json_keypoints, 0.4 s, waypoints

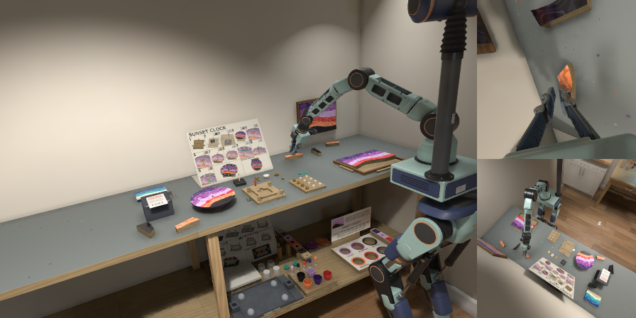R 773 193 47, 58 0 -82, -82 0 -58, 13. Base. Camera -758 1149 648, 88 -35 -33, -40 -91 -11
{"arm": {"points": [703.5, 192.7, 144.8, 786.2, 193.3, 56.3, 759.0, 193.4, 37.1]}, "base": [0.0, 0.0, 0.000]}

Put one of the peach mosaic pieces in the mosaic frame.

{"arm": {"points": [648.8, 193.4, 144.6, 730.3, 193.0, 55.0, 702.3, 193.5, 35.9]}, "base": [0.0, -0.1, 0.000]}
